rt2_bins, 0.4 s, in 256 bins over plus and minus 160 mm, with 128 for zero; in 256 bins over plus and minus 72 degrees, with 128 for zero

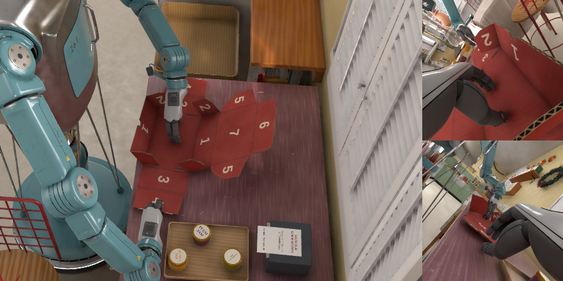R 363 -296 795, 3 61 -79, 4 79 61, 17, tips 16 31 124, 21 63 125, 4 65 125. L 380 15 788, 17 -1 -98, -3 100 -2, 57, tips 14 -14 124, 21 -85 125, 4 -87 126. Base. Camera 513 -1057 2224, -1 59 -81, 99 11 6

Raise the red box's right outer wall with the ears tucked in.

0 128 128 128 128 128 128 243 128 133 128 128 124 128 128 123 128 128 128 128 128 128 128 87 128 128 128 128 128 128 128 128 128 128 128 128
